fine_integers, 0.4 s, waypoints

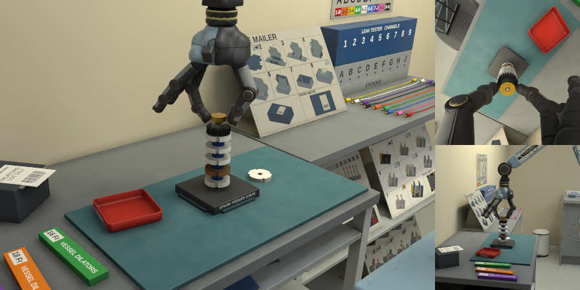R 638 37 195, 0 0 -100, 85 53 0, 35, tips 0 -30 176, 30 119 161, 0 28 178, -30 119 161. Camera -60 639 505, 70 -60 -38, -65 -76 2
63772,3732,19523,-15180,-27481,-35,3477,0,-3016,17552,3034,11934,16123,0,2791,17837,-3034,11933,16125

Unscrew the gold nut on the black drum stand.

63771,3732,19523,-23780,-20533,-20,3517,0,-3023,17563,3034,12377,15763,0,2892,17837,-3034,12376,15765
